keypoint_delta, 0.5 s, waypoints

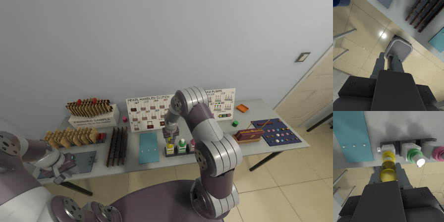R 26 716 418, 0 100 1, 97 0 24, 37. L -439 615 185, 1 100 0, 85 0 53, 22. Base. Camera 915, 0 72 69, 100 0 0

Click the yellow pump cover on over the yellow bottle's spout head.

R500538503506499501491499497 L500500501500500499500500499 B500500500
